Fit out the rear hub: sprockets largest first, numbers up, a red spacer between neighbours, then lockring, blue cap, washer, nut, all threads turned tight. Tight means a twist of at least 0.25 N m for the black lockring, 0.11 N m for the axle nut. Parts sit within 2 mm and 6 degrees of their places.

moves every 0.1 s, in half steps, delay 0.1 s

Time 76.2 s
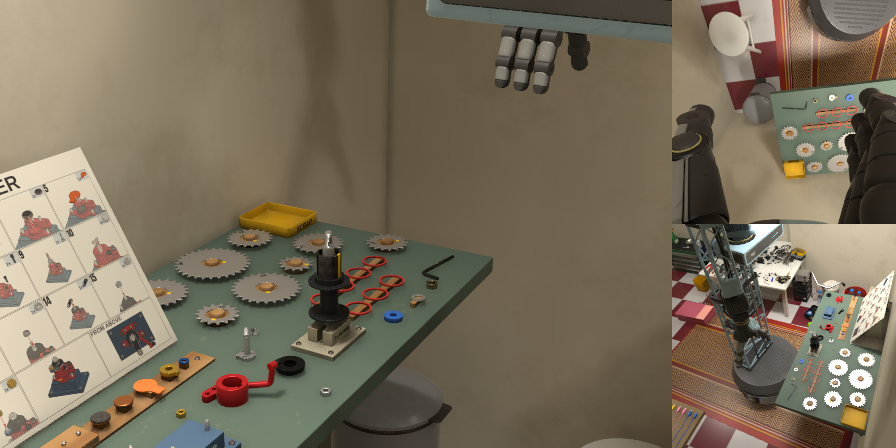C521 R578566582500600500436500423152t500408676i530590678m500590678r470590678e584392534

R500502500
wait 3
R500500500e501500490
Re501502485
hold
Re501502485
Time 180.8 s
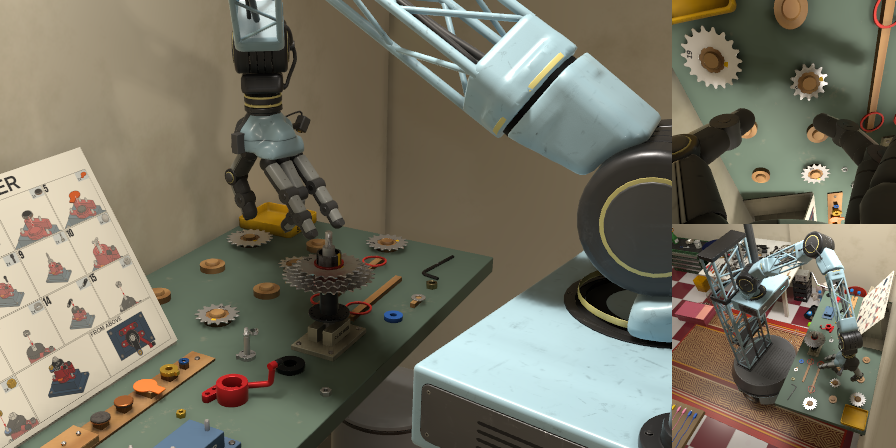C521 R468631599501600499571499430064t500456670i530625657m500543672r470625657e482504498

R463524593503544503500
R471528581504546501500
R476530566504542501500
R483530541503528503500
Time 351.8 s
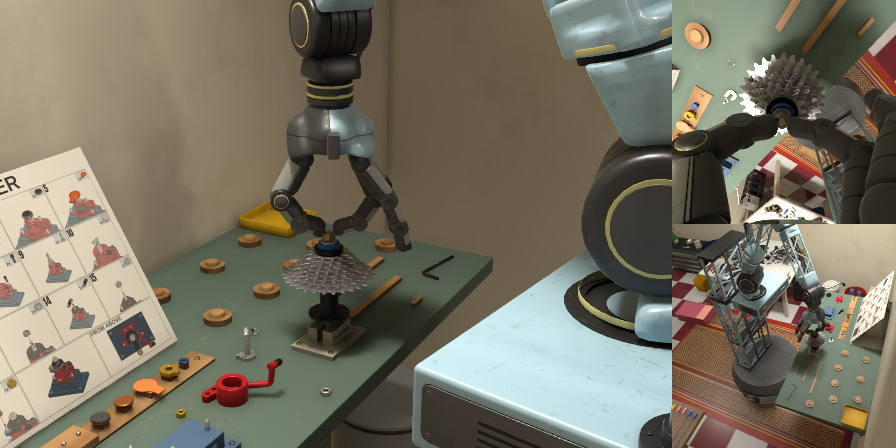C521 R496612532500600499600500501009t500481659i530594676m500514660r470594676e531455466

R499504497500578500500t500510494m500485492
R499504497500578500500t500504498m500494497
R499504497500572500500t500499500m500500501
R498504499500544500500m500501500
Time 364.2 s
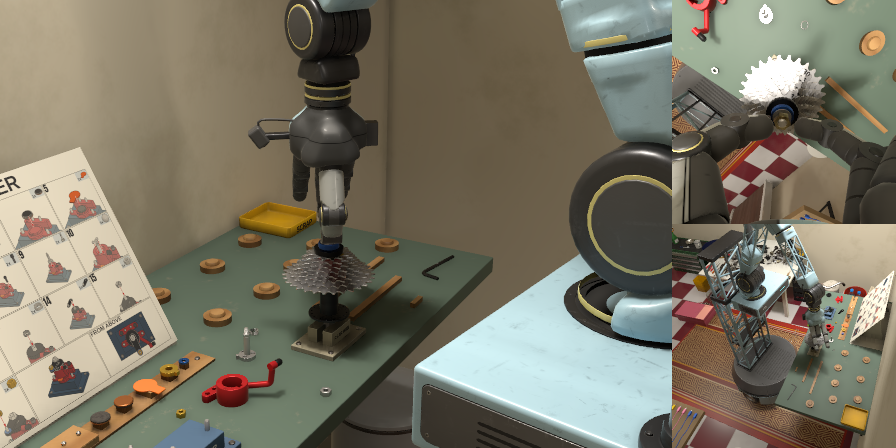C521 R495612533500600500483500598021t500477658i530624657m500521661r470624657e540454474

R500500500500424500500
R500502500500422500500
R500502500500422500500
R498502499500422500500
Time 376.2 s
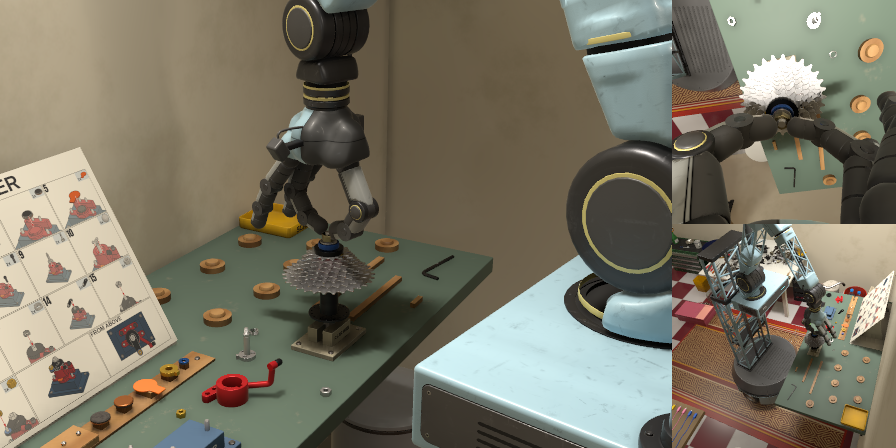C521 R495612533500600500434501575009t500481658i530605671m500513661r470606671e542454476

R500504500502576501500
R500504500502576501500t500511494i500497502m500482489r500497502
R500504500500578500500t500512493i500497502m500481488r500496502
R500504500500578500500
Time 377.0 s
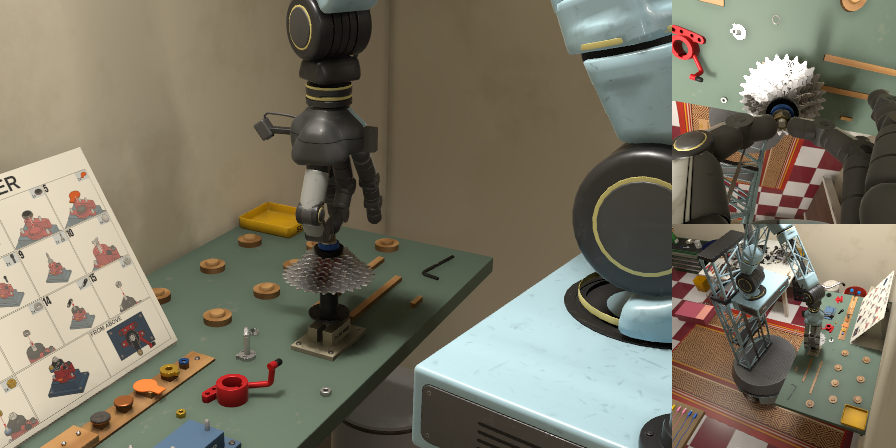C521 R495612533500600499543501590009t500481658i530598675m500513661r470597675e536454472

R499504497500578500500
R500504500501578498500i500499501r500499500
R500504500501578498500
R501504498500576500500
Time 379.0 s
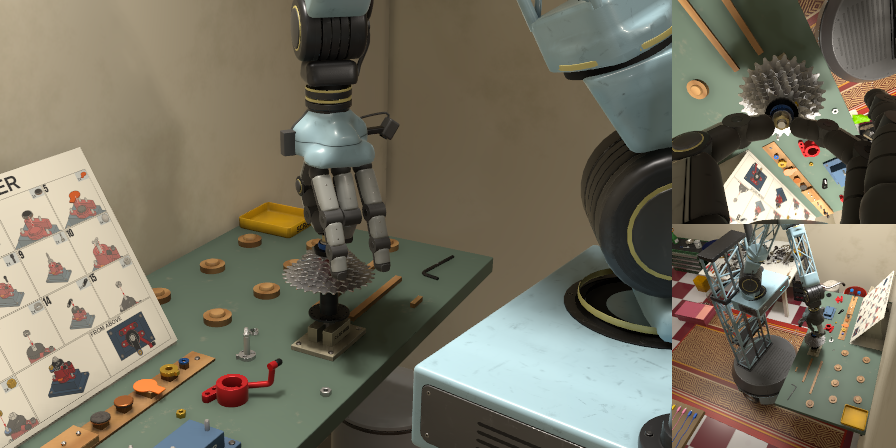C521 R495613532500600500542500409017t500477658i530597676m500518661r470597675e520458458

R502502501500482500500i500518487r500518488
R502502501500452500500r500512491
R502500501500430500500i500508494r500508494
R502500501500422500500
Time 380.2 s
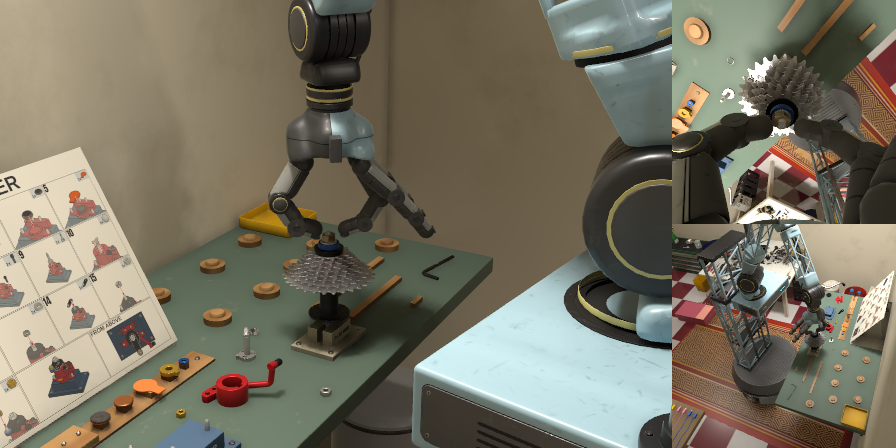C521 R496613532500600500598500520021t500477658i530625657m500520660r470624657e531455467

R499500502500424500500
R500500500500424500500
R500502500500424500500
R500504500498422499500
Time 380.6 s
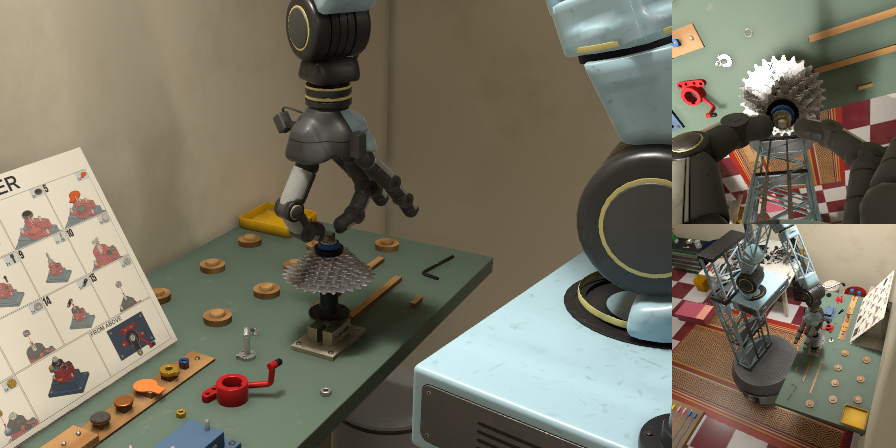C521 R495612533500600500571500571021t500477658i530625657m500520660r470624657e534454469

R499502502498422499500
R499502502500424500500
R500502500500424500500
R501502498500422500500
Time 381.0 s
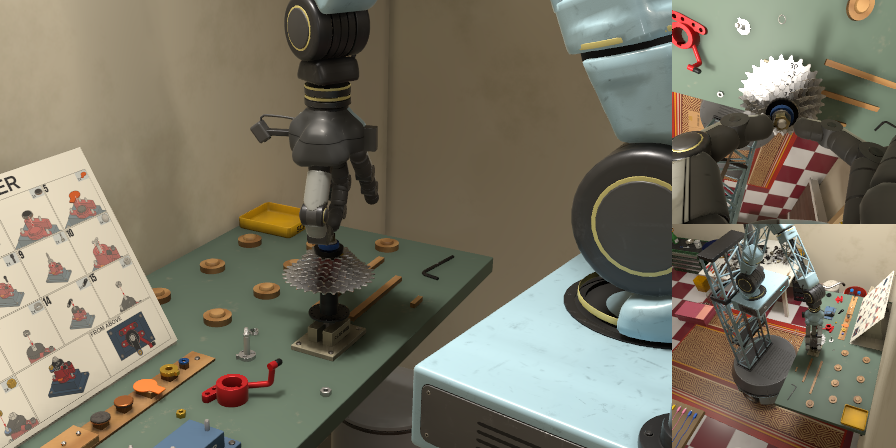C521 R495612533500600500520500598021t500477658i530625657m500520660r470624657e537454472

R498502499500422500500
R500502500500424500500
R500502500500424500500
R500502500498422499500
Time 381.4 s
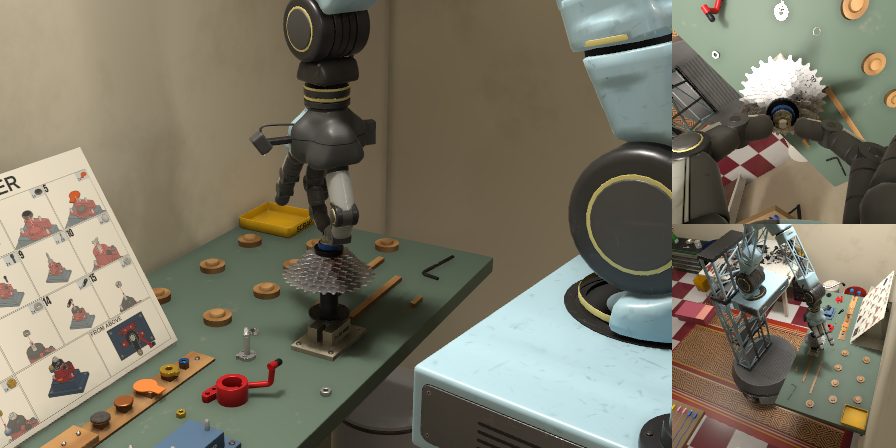C521 R495613533500600500462500593021t500477658i530625657m500520660r470624657e540454475

R498500499498422499500
R498502499500424500500
R500502500500424500500
R501502498500422500500
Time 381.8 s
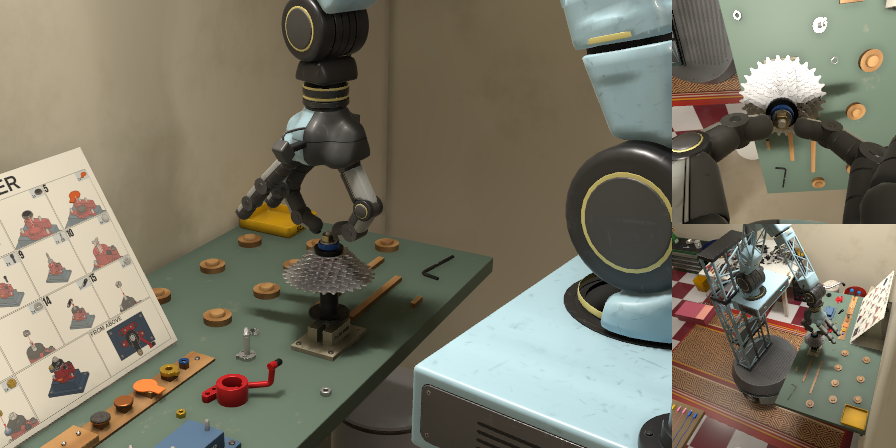C521 R495612533500600500417500556021t500477658i530625657m500520660r470624657e543454477

R500502500500422500500
R501502498500424500500
R500502500500424500500
R500502500500422500500
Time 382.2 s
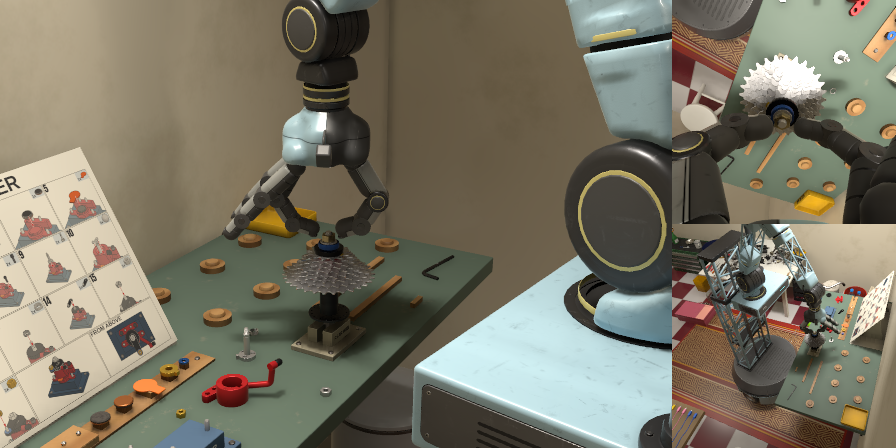C521 R495612532500600500400500501021t500477658i530625657m500520660r470624657e545454479

R500502500500422500500
R503502499498424499500
R503502499498424499500t500504499m500497500
R502504501500422500500t500505499m500495500
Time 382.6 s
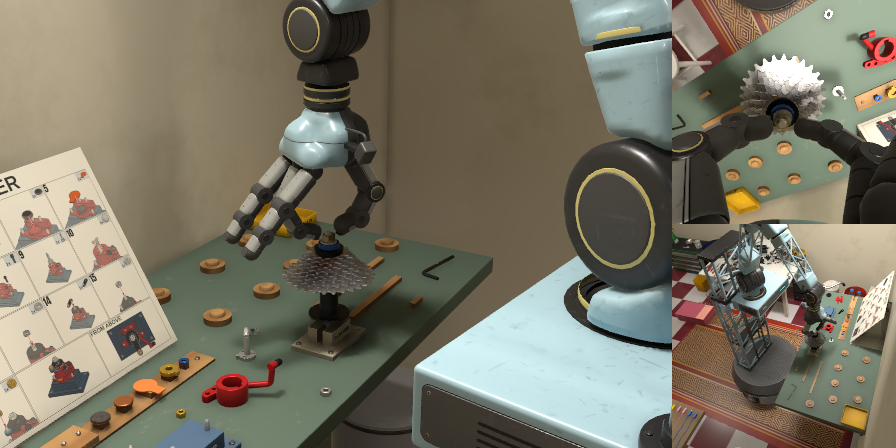C521 R495612532500600500416500446021t500477658i530625657m500520660r470624657e548454482

R500504500500440500500t500505500
R500502500500472500500t500504500m500495500
Rt500503500m500495500
Rt500498500m500495500
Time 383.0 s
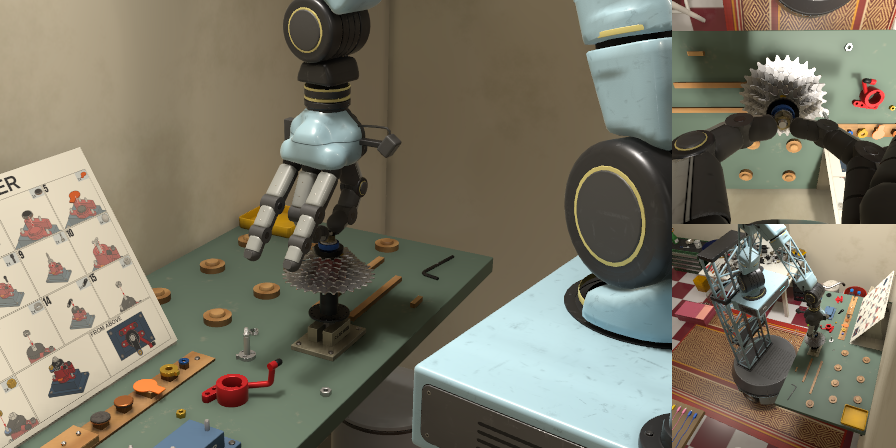C521 R495613532500600500446500416011t500481658i530625657m500515660r470624657e550454484

Rt500501499m500497499
R500504500500518500500t500506496i500495504m500490494r500495504
R500504500500548500500t500511494i500493506m500484490r500493506
R500504500500570500500t500512493i500493506m500481488r500492506
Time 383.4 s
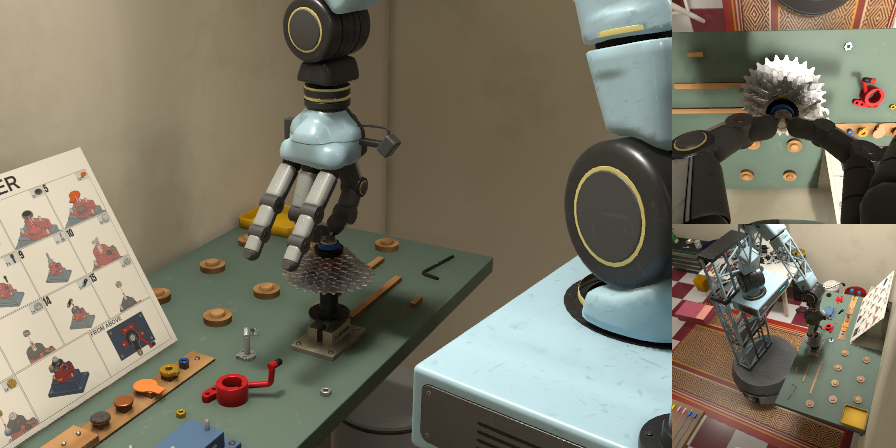C521 R495612532500600500442500419010t500481658i530624658m500514660r470623658e550454484

R499504502500578500500t500513493i500492506m500480488r500492506
R499504502500580500500i500492506r500492506
R499504502500578500500i500492506r500492505
R499504502500578500500i500492505r500492505
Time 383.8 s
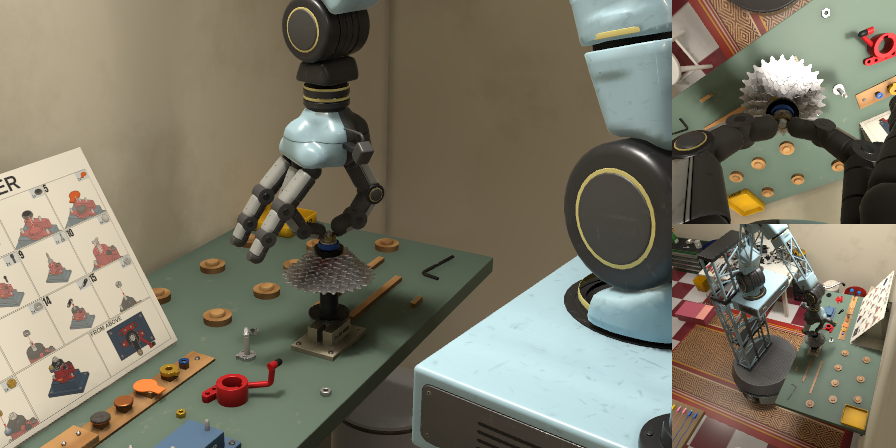C521 R495613532500600500408500462009t500481658i530614665m500514660r470614665e547454481

R499504502502578501500i500492505r500492505
R499504502502578501500i500492505r500492505
R499504502500578500500i500492504r500492504
R499504502499578502500r500491504
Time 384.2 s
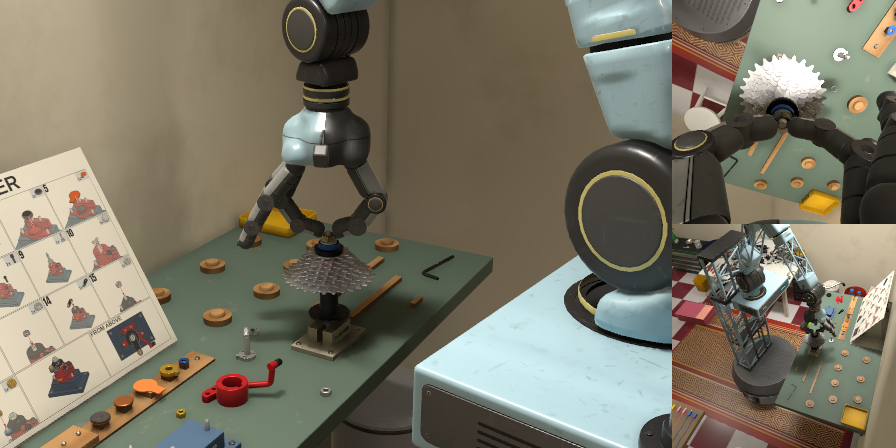C521 R495612532500600500402500519009t500481658i530605672m500514660r470604672e544454479

R500504500499578502500
R500504500500578500500i500496502r500496502
R500504500500578500500
R500504500502578501500
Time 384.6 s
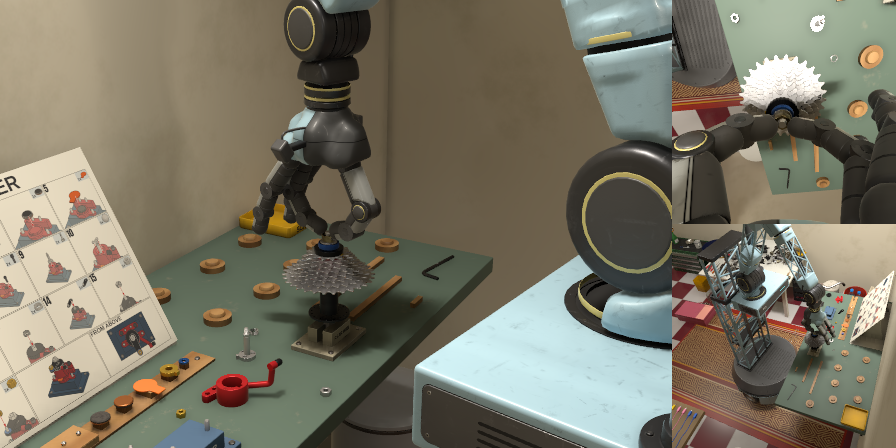C521 R495612533500600499429500570009t500481658i530598675m500514660r470595675e542454477

R500504500500578500500
R500504500500578500500
R500504500500576500500
R500506500500576500500
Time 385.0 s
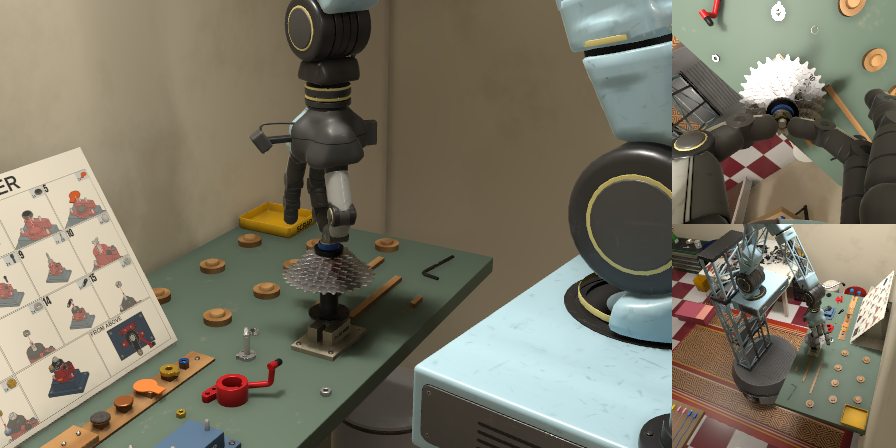C521 R495612533500600499480500598009t500481658i530595676m500514661r470595676e539454474

R500506500500578500500
R500506500500578500500
R500506500500578500500
R500506500501578498500
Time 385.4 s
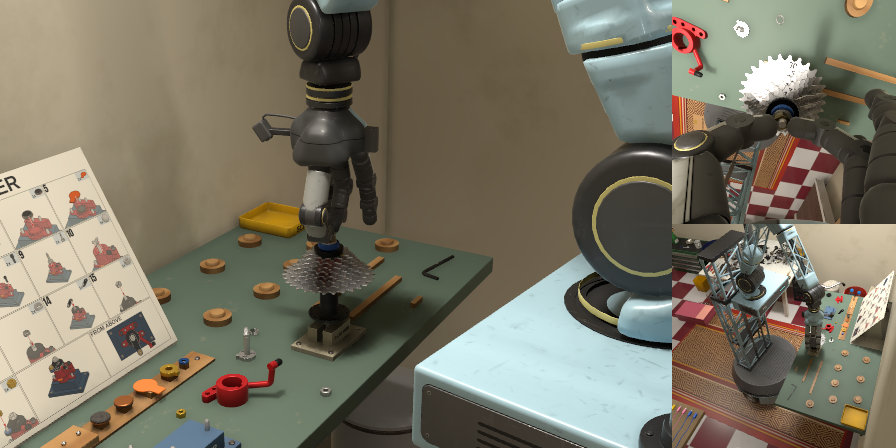C521 R495612533500600499537501593009t500481658i530595676m500514660r470595676e536454472

R500506500501578498500
R500506500500578500500
R501506498500578500500
R501506498500578500500
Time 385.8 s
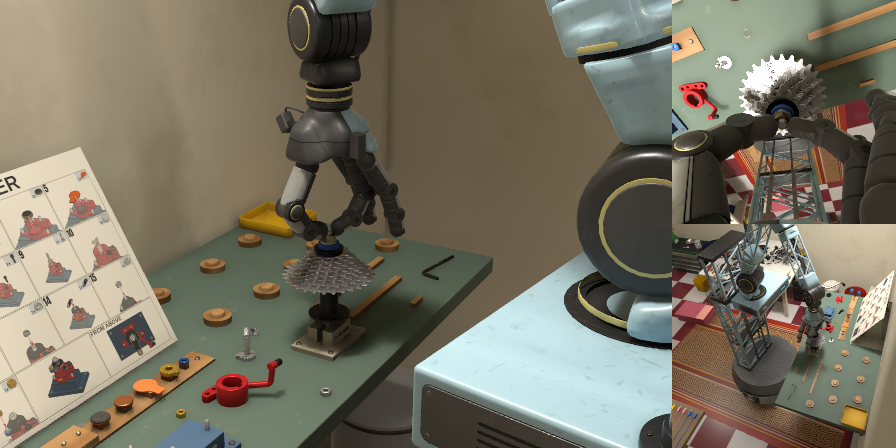C521 R496612533500600500582500557009t500481658i530595676m500514660r470595676e533455469

R501506498501578498500
R501506498501578498500
R501506498500580500500
R501506498500568500500
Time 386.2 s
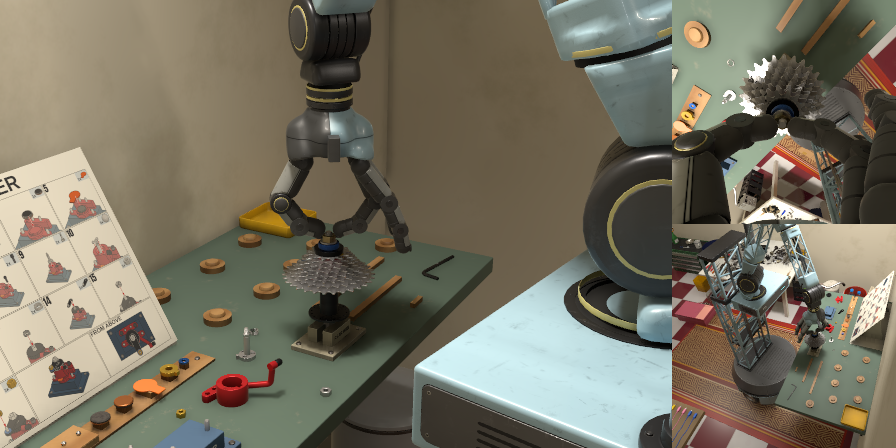C521 R496612532500600500600500502009t500481658i530595676m500514661r470595676e529455466

R500502500500482500500
hold
hold
hold
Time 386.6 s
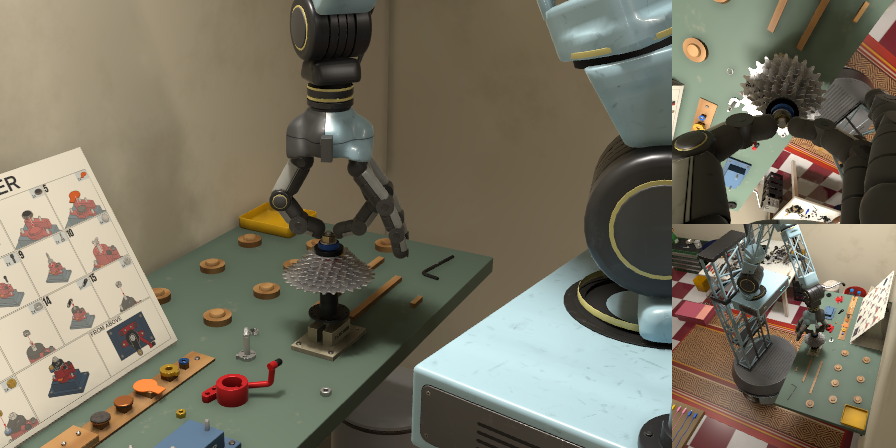C521 R496612532500600500600500495009t500481659i530595676m500514661r470595676e529455465

hold
R499502502500508500500
R499502502500514500500
R499502502500512500500
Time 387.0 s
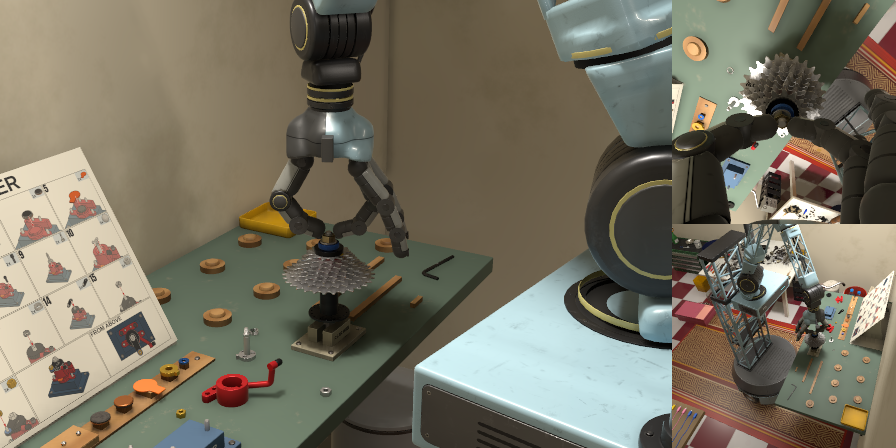C521 R496612532500600500600500493010t500481659i530595676m500514661r470595676e529455465

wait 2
Rt500510494i500499500m500484491
Rt500504498i500499500m500494497
R499500502t500499500i500501500m500500501
Ri500501500m500501500
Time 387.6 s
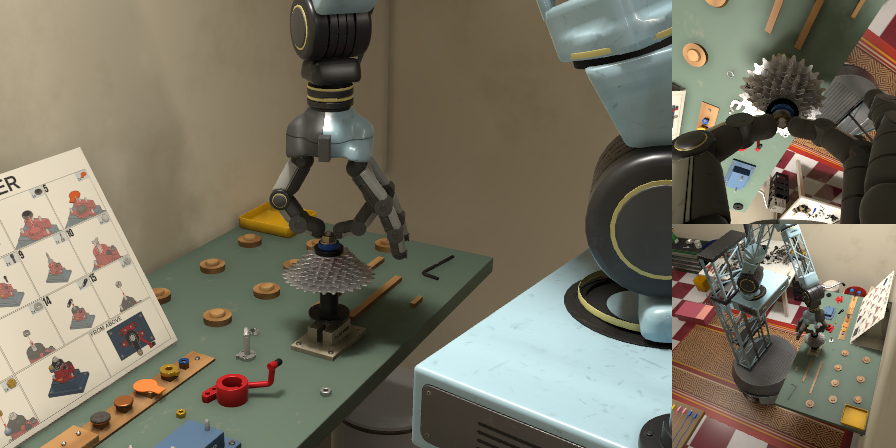C521 R496612532500600500599500488010t500481659i530594676m500514661r470595676e529455465

Rt500498500
Rm500502499
Rt500496500m500504500
Rt500496500i500509495m500506500r500510495
Rt500498499i500517490m500505499r500517491
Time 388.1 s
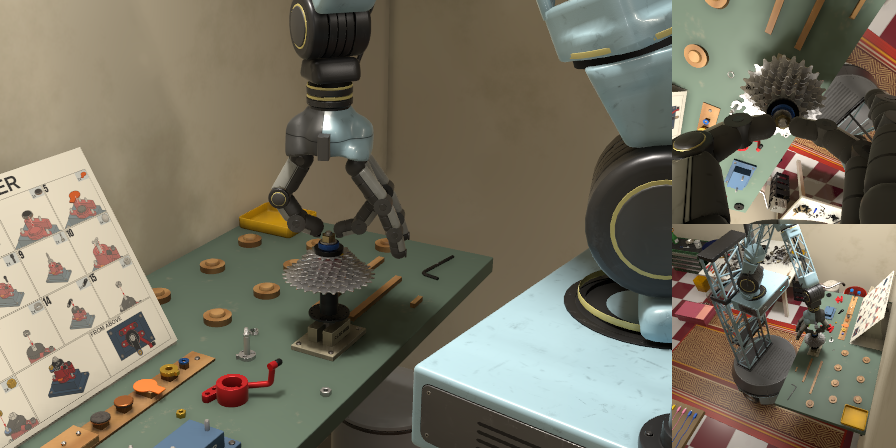C521 R495612533500600500599500488014t500479659i530596676m500516661r470595676e529455465

Ri500517490m500502499r500517490
Rt500501499i500516489r500516490
R503496499t500497500i500513490m500503500r500513491
R503484499t500494500i500510492m500507500r500511492
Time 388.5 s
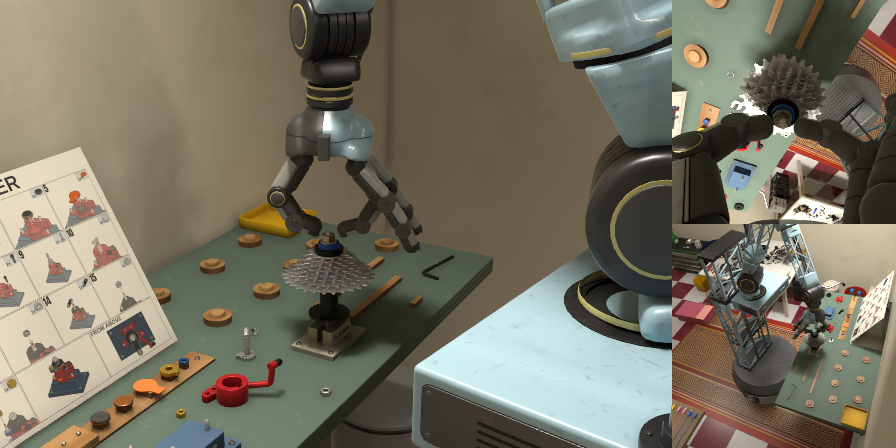C521 R496612533500600500599500488020t500477658i530614666m500520660r470613666e529455465

R500466500t500490501m500510500
R500452500t500488502i500503497m500511500
R503442497t500488504m500511504r500502498
R506438494t500489508m500511509
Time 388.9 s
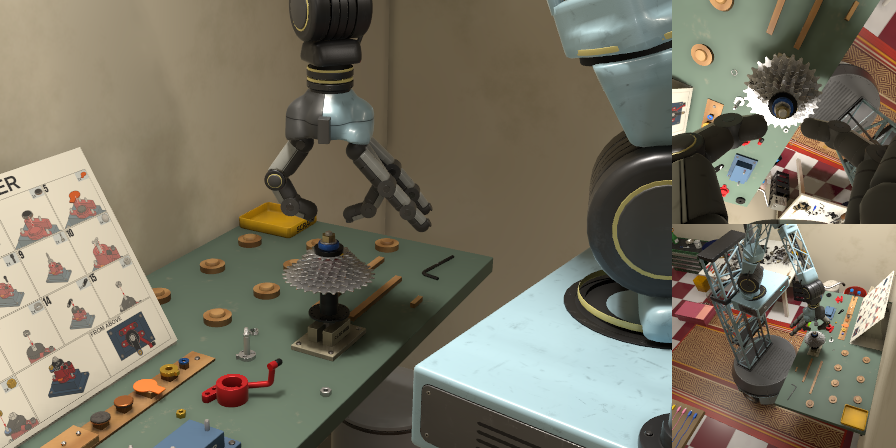C521 R496605532500600500599500488038t500469659i530623658m500530660r470623659e534453462

R511438493i500501499
R514440490t500496504r500503497
R515440486t500497502
R518442485t500499500
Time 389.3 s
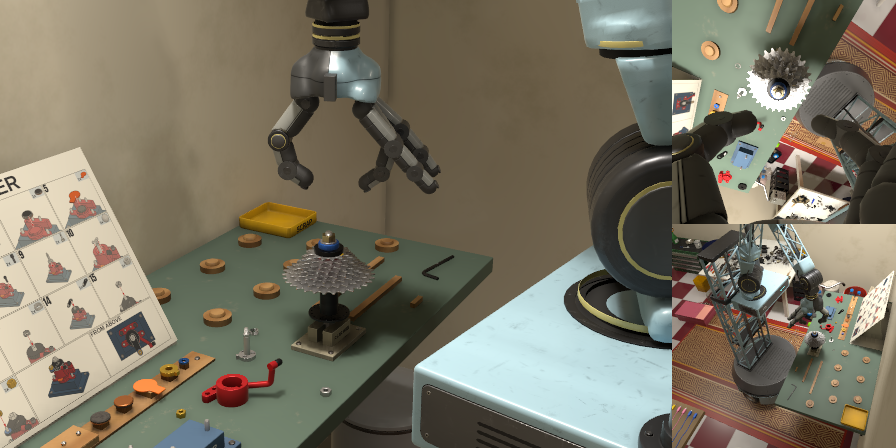C521 R498591531499600500599501488059t500458666i530624657m500541669r470622659e548449456

R515454486
R512466491t500502499
R506484496t500501500
R503496499
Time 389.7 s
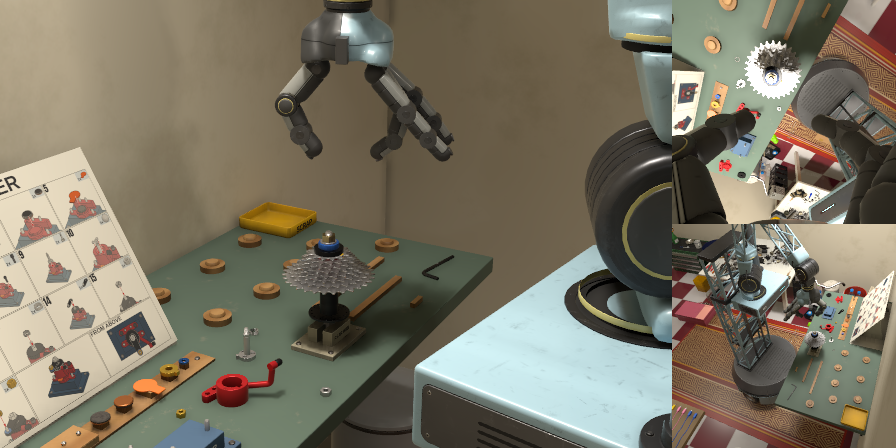C521 R501580528499600500599501488060t500457667i530624657m500541669r470622659e561446453

hold
hold
hold
hold
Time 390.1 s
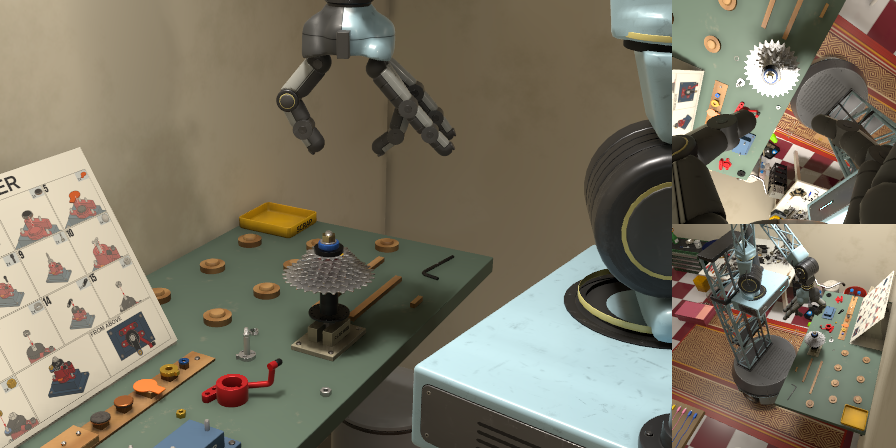C521 R501579528500600500599500488060t500457667i530624657m500541669r470622659e562446453

hold
hold
hold
hold
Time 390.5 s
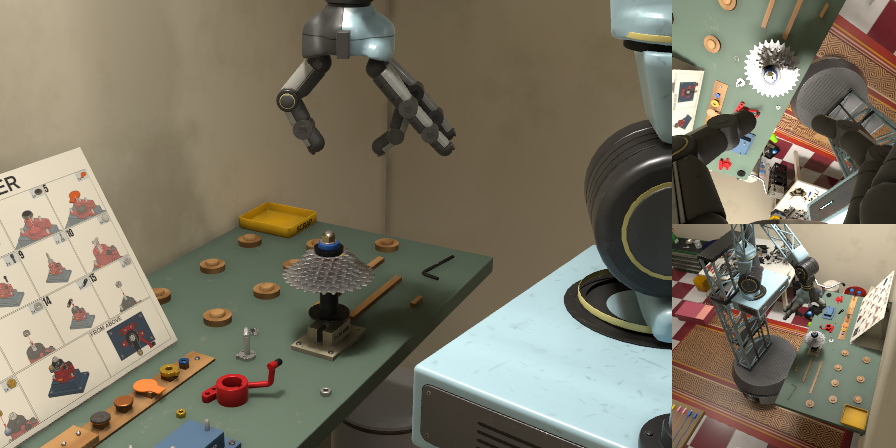C521 R501580528500600500599500488060t500458667i530624657m500541669r470622659e562446453

hold
hold
hold
hold
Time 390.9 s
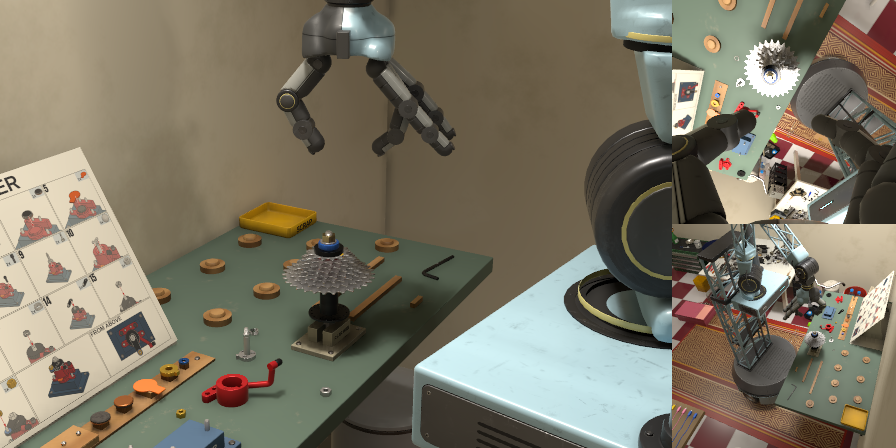C521 R501580528500600500599500488060t500458667i530624657m500541669r470622659e562446453

done
